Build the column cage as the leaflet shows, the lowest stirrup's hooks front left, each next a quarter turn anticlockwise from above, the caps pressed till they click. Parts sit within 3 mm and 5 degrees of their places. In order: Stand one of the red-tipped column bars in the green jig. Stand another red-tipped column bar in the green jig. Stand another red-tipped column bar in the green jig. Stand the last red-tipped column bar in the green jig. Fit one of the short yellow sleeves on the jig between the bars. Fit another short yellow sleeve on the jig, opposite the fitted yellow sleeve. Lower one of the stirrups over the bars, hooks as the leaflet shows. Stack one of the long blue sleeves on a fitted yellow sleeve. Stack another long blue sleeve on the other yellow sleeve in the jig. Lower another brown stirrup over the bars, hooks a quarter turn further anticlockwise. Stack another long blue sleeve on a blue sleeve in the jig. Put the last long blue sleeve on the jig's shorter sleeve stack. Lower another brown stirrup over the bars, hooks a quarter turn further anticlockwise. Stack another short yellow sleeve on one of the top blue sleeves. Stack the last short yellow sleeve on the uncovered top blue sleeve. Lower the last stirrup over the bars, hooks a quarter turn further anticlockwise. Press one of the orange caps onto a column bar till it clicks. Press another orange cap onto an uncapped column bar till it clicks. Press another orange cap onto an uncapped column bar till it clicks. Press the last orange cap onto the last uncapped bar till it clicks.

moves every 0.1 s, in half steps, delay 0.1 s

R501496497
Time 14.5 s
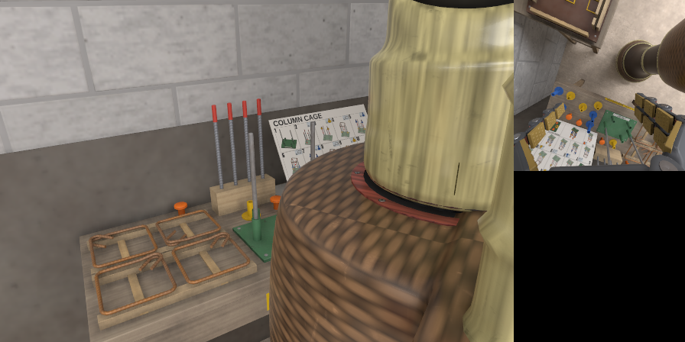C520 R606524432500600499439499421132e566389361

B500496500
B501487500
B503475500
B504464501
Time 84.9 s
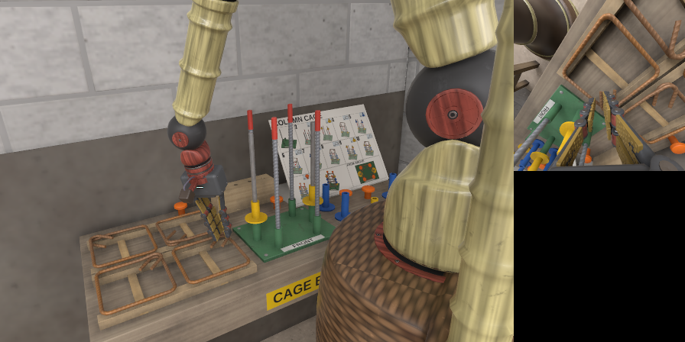C520 R474611443517597517406511531016e505454397

hold
hold
R503518501498500501500
R503538501498500501484
R504546499
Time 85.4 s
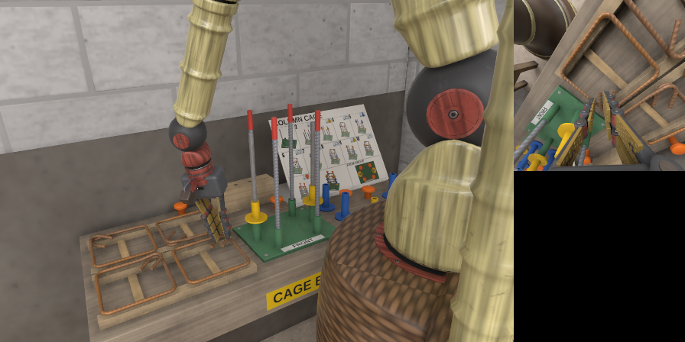C520 R474613443516597516406510531016e505454397

R500532500
R502516499
hold
hold
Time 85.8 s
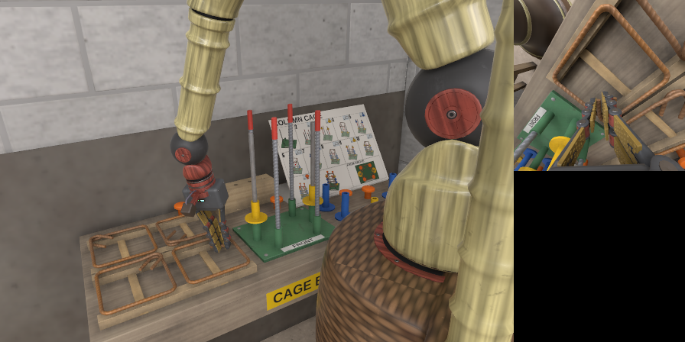C520 R474619443516597516406511531007e502460400

hold
hold
hold
hold
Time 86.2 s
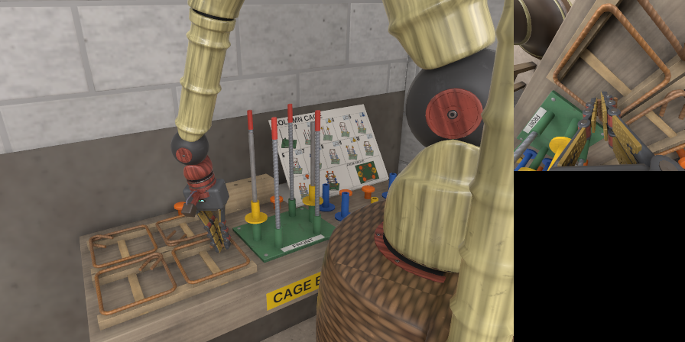C520 R474619443516597516405510531007e502460400

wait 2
R502486499
R502476499
R502460499
R504448499498498501500
R507432495498492501500
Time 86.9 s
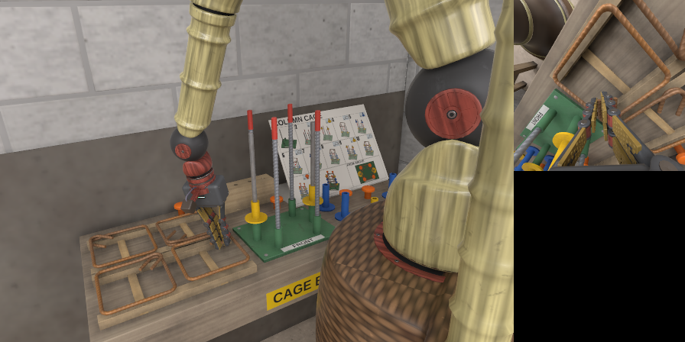C520 R474616443516597517406511531007e503457398

R515424488496488500500
R522412479495478498500
R531406471490470497500
R541404463489458498500
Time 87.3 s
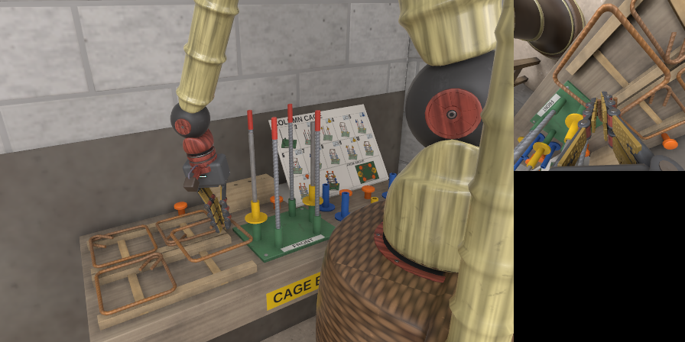C520 R475604442515598516404511525007e510446393

R550406457487452499500
R550412453489450498500
R550416453488450496500
R550420453488448496500
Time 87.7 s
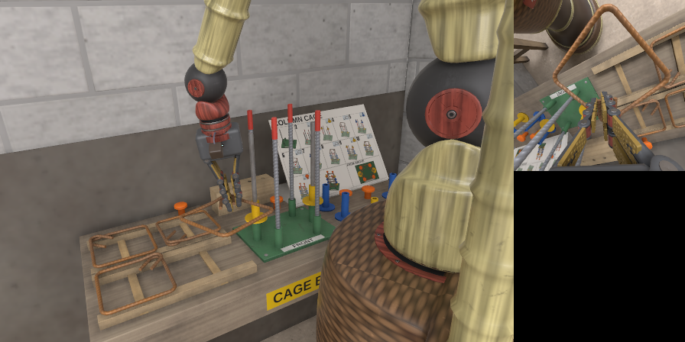C520 R484586434511598514401512494007e525431383

R551422454489448498500
R551422454489448500500
R549422455489448500500
R547424460489448500500
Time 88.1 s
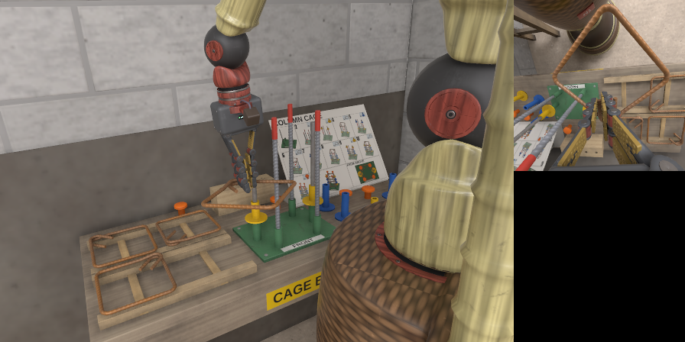C520 R494569423507599510411511455007e541421370

R545428466489448500500
R539432474489448500500
R538434481492448501500
R534438487492448501500
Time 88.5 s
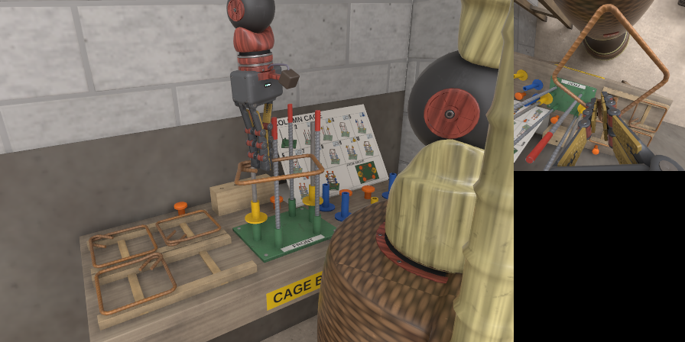C520 R503555416503600506433506426007e556415358

R531440492494448502500
R528442500494448502500
R524444508494448502500
R520448514494446502500
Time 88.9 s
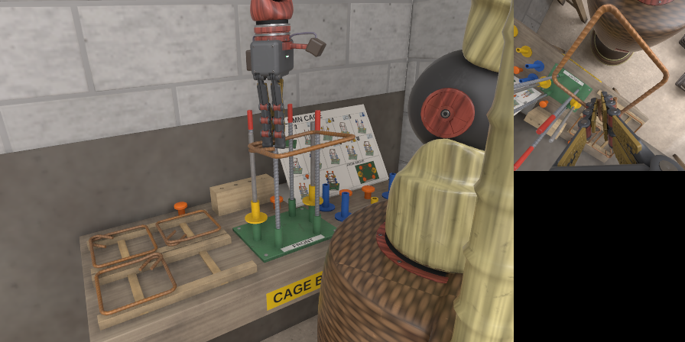C520 R509543414499600502464502407007e565414348

R516452519495446504500
R513456527496448506500
R512458532498448505500
R509462539498448505500
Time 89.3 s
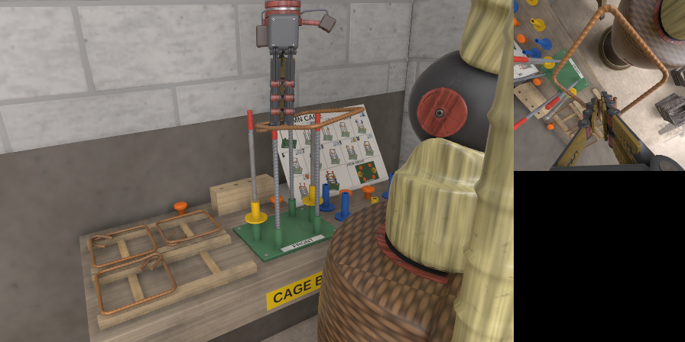C520 R512534418495600498501498400007e567413345

R505464545498448505500
R501468551498448507500
R498472556501448508500
R497474559501448508500
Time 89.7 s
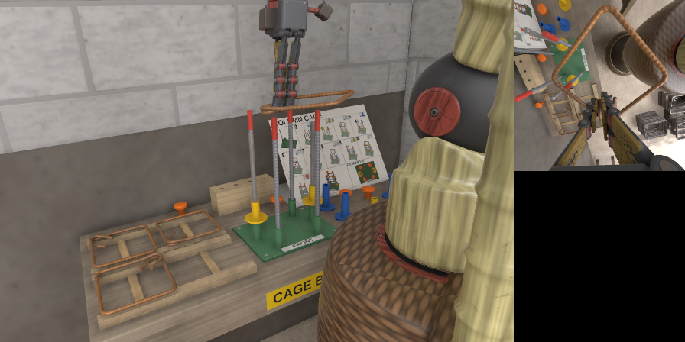C520 R512528426492599494537497407007e564412349

R496476562501448508500
R494478562501448508500
R494480562502450510500
R495486560504450509500
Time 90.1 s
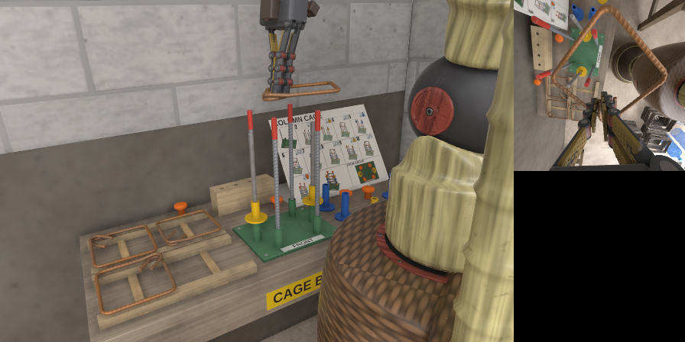C520 R511524439488599490568500427007e559412359

R496492557504452511500
R496502551504456509500
R497508546504462509500
R497522536503470507500
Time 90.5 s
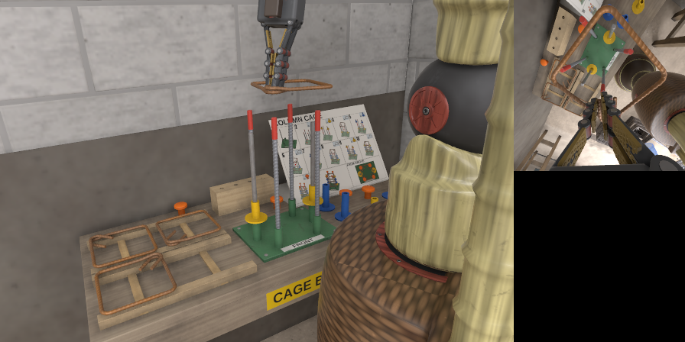C520 R510522451485598487588507453007e555414370

R498530527502478506500
R499534513503488503500
R500526504503494501500
R500516496
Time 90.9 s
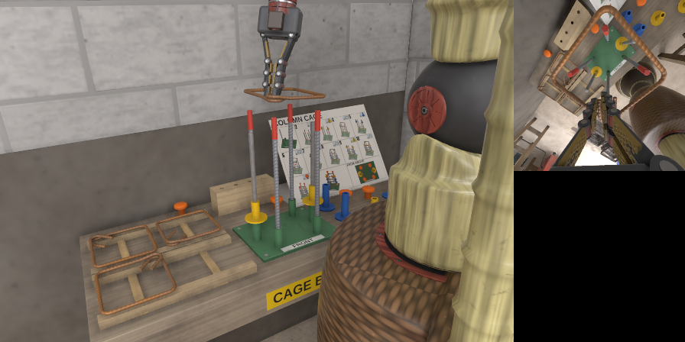C520 R509529457483597485594512469007e553416378

R500504496502500499500
R501496497
hold
hold
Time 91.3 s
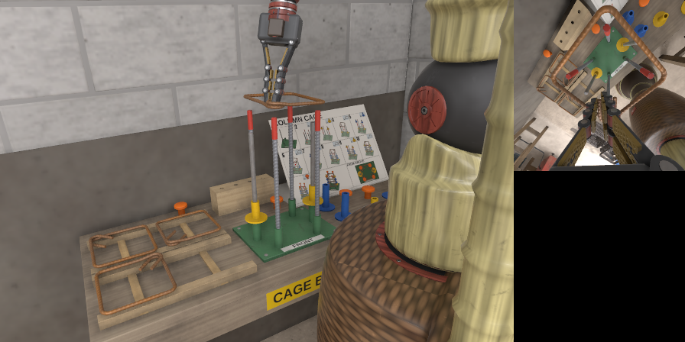C520 R509531457483597485594512469007e552417379

hold
hold
R500494496
R500494494
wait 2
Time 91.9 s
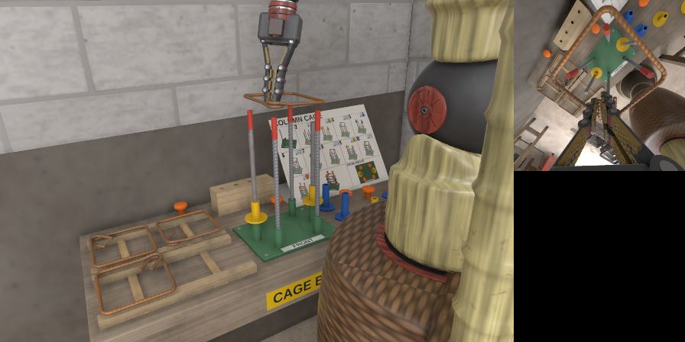C520 R509531457483597485594512469007e552417379

hold
R498510494501500491500
R495524491500498483500
R493530492
R496526495500500494500
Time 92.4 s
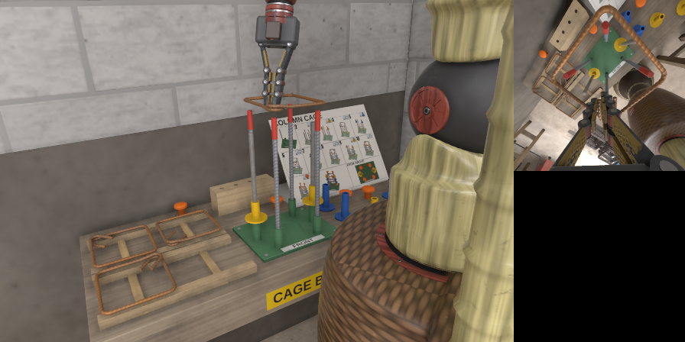C520 R509534456489598485595506470007e551417380

R503524497
R505526496
R501536497
R501552497
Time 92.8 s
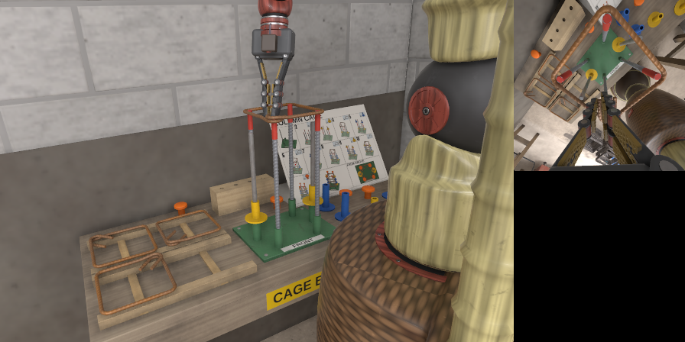C520 R508540456491598484595504470007e549419383

R499568498
R501576497
R501586497
R501588497503500501500
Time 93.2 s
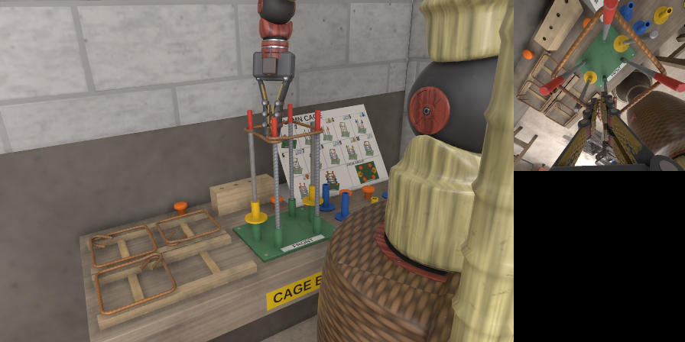C520 R508554456491598484595503470007e546422390

R501592497
R501590497
R501586497
R501576497
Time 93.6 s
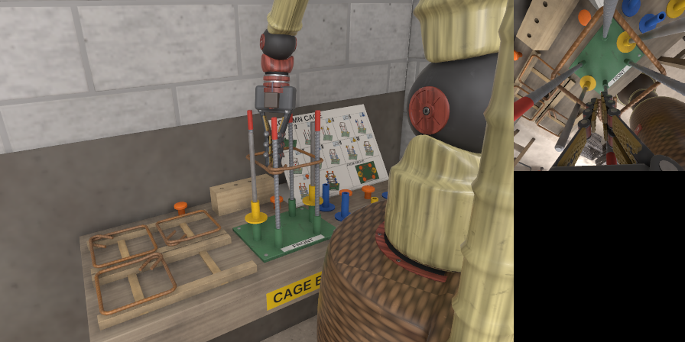C520 R508573456491598484595504470007e542429399

R501562497
R501550497
R501536497
R501524497
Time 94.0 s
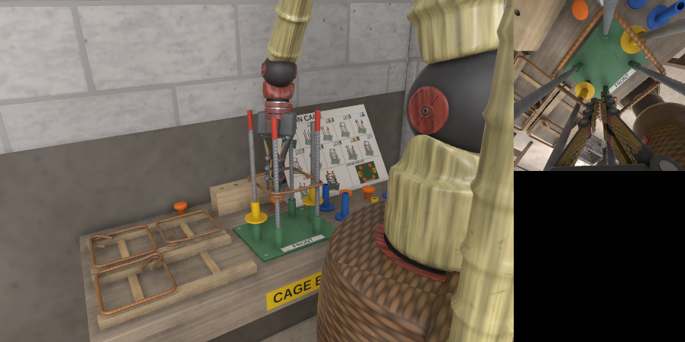C520 R508586456491598484595504470007e539436407

hold
R501498497
hold
hold
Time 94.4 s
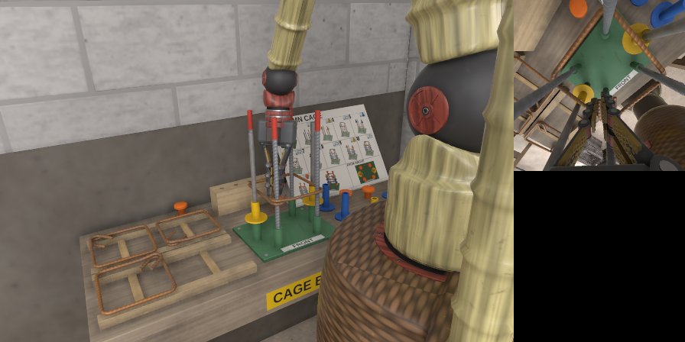C520 R508591456491598485595504470007e538438409

R499496498
hold
hold
hold
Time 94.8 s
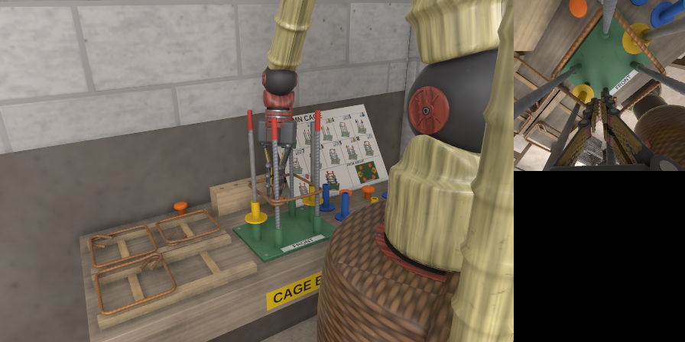C520 R508591456491598485595504470007e538438409

R499496498
hold
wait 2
R501504497501500497500
R501514497
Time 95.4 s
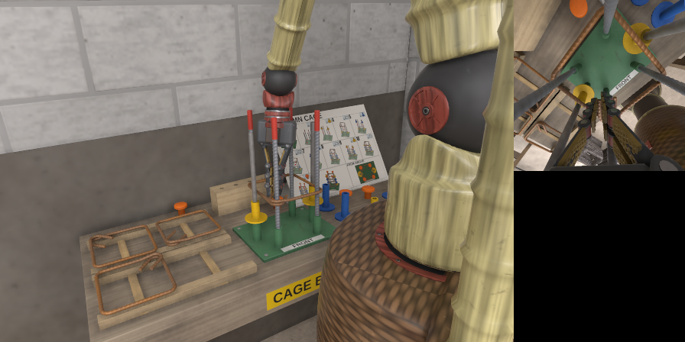C520 R508591456491598485595504470007e538438409

R501520497501500497500
R501520497
R501524497
R500530496
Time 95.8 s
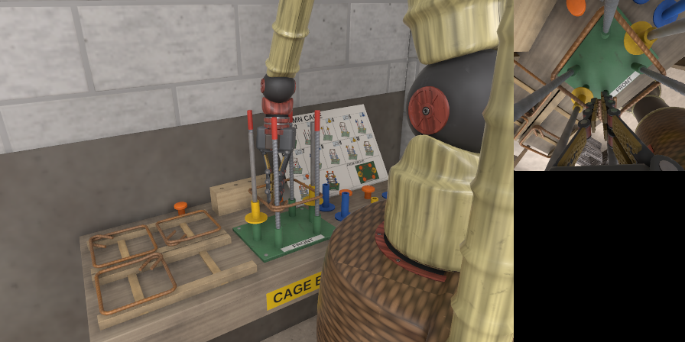C520 R508596456492598485595503470007e537441411

R501534497
R499534498
R501528497
R501518497
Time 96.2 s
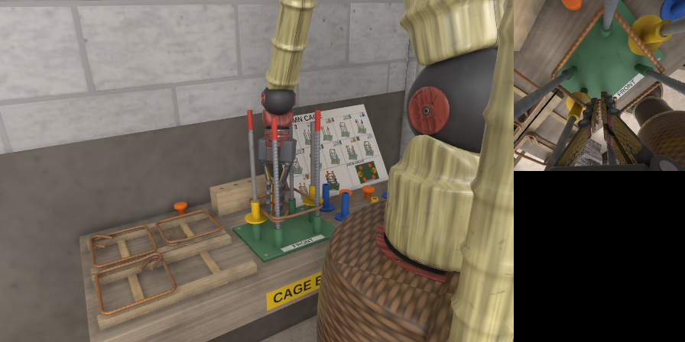C520 R508604456492598485595503470007e535445415

R501506497
R501500497
hold
hold
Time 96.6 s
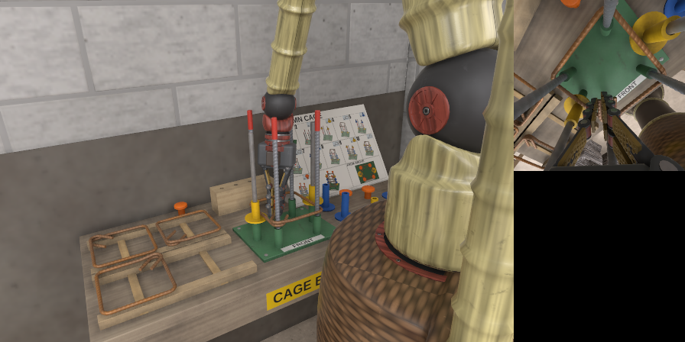C520 R508606456492599485595503470007e534447417

R501498497500500500510
R501498497500500500508
hold
hold
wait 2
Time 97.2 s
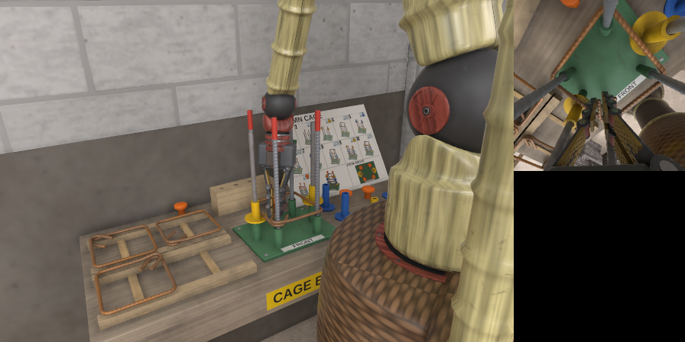C520 R508606456492599485595503470013e534447417

hold
hold
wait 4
R501460497
R501422497
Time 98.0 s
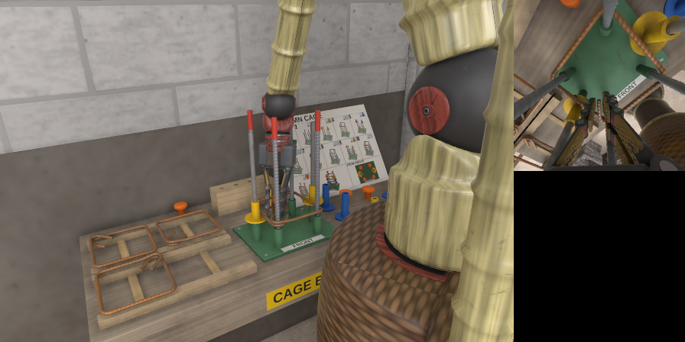C520 R508606456492599485595503470015e534447417

R499382498
R500370496
R499358498
R500358500
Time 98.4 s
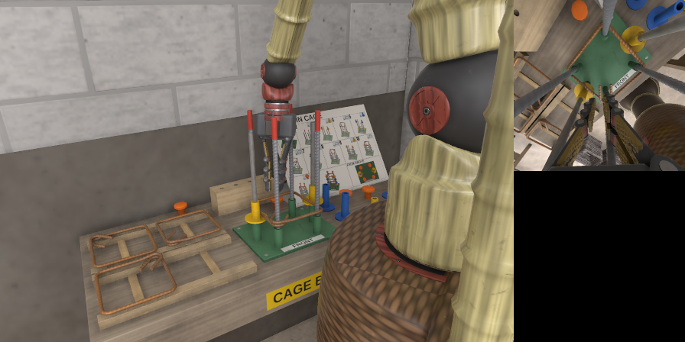C520 R508583456492599486595504470015e539436406

R502358499
R501358497
R501356497
R502356499498500501523
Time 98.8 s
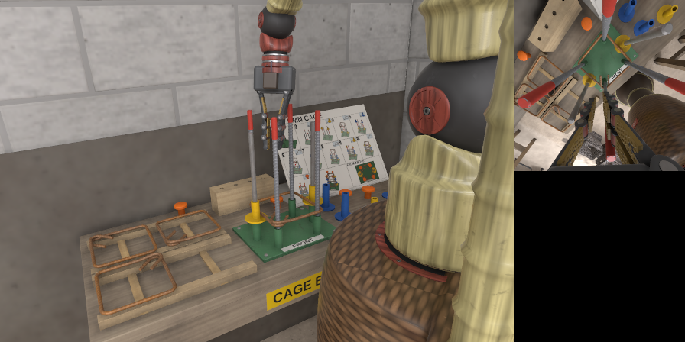C520 R508556456492599486595504470015e545424391

R510360503498504501500
R523372510497512503500
R560414528493530509500
R595464547488548518500
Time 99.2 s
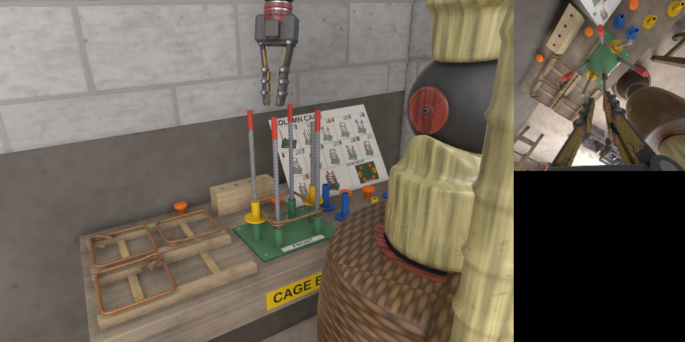C520 R511529457489598486593505465023e551417379

R618512559485556521500
R619536563483558522500
R613550559481556518500
R609556554479554517500
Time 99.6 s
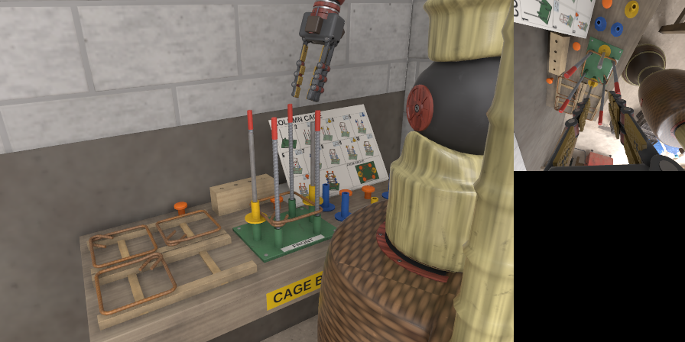C520 R533532469469593483572512431038e559418386

R603568550481548516500
R594584543480544514500
R577602537483536511500
R561614530485528510500
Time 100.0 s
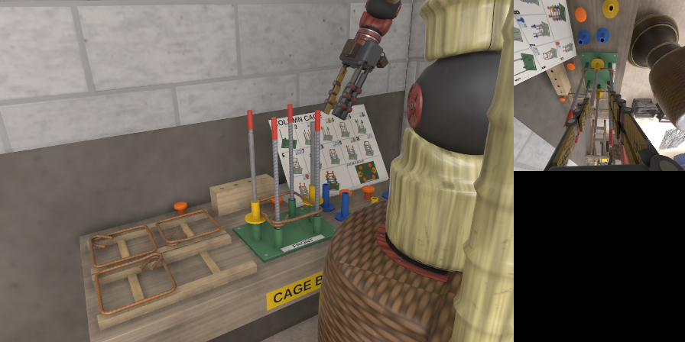C520 R553547479452586482544506411038e570427403

R544626519490520506500
R533630513493516503500
R520632507496510501500
R512630504498508501500
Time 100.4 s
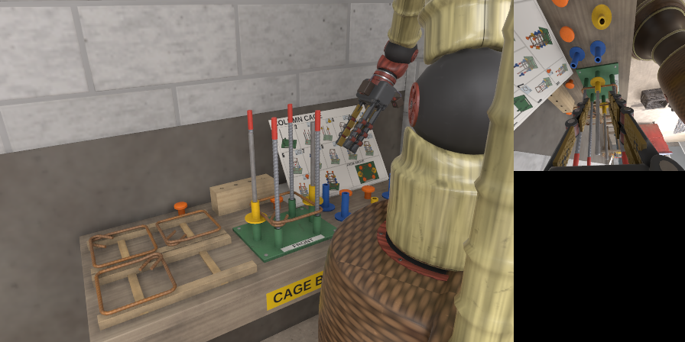C520 R562572484446582482532500405038e579442420

R504618500500504500500
R501600497
R501574497
R499550496
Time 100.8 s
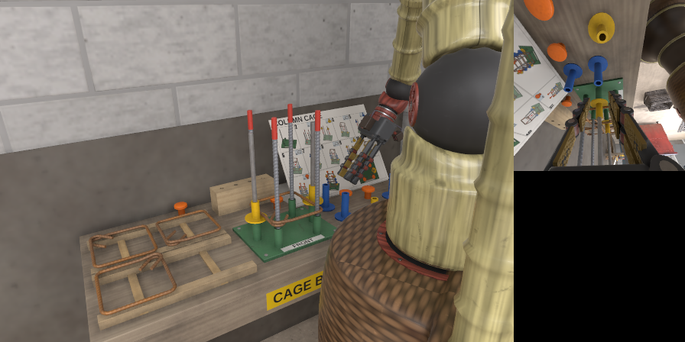C520 R563595485444581482530499405038e583456432

R499524498
hold
hold
hold
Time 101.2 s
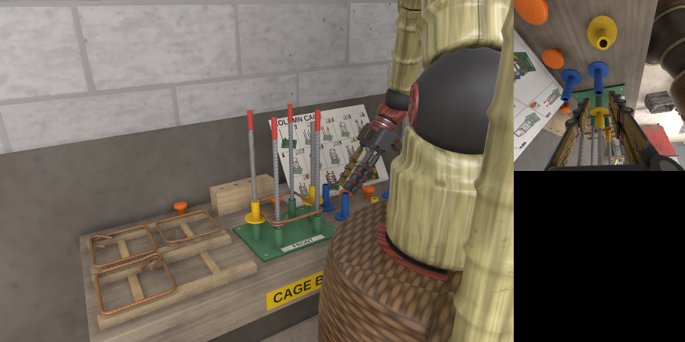C520 R563600485445582483530500404038e584461434

R497518497
R495540498
R494556496
R498552501502500499462
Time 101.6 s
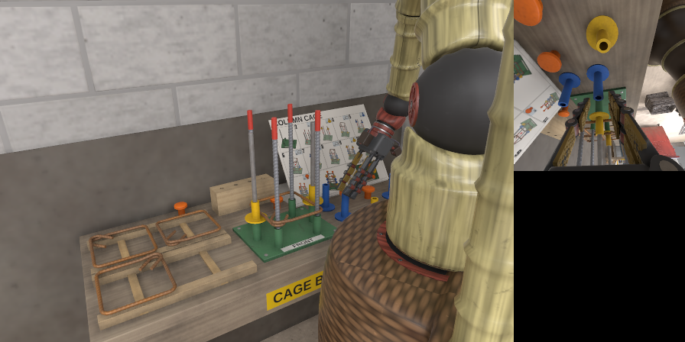C520 R562606484445582483530500405038e584464436

R499542498
R500530496
R500514496
Re502506516
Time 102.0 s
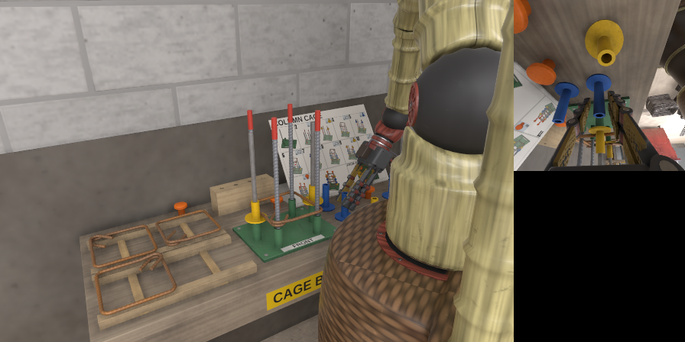C520 R562615485445582483530500405033e585470439

R500496500
hold
hold
R499460496
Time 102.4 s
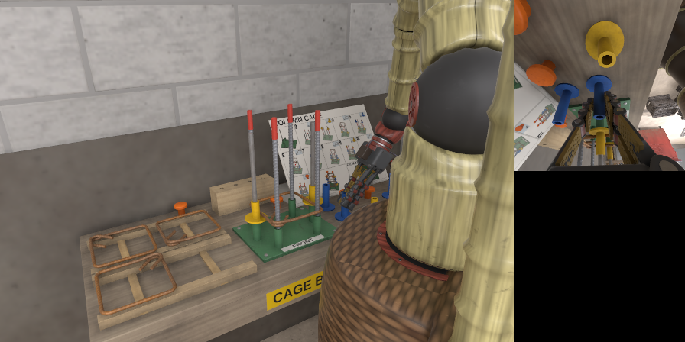C520 R562615485445582483530500404021e585470440

R499420496500502500500
R495378498502506499500
R488362492499508498500
R482354492499512498500
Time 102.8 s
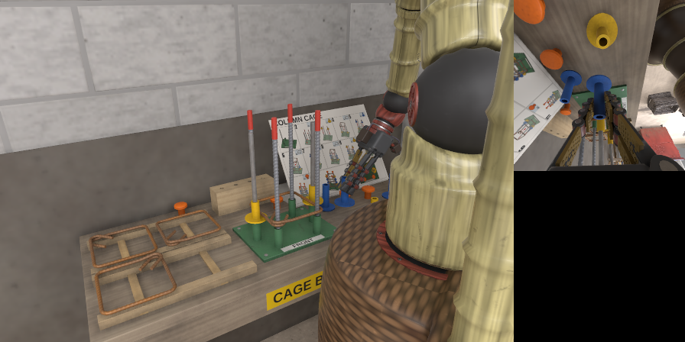C520 R561599484445582486527501404021e583460434

R477356492499516498500
R476356492500520500500
R472356489500522500500
R470356490497522499500
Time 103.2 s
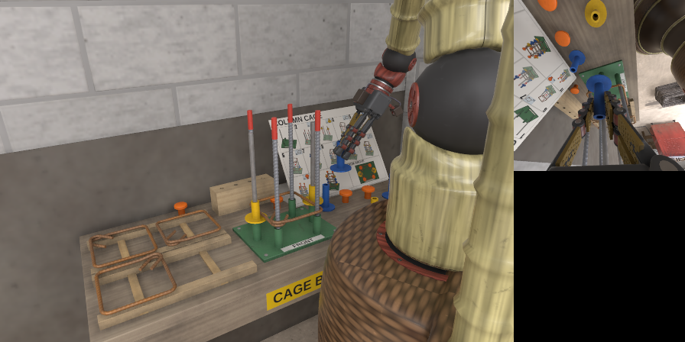C520 R557571483446584492515501401021e578441418

R468358489497524499500
R464358486500528500500
R460360485501532502500
R450366481501540504500
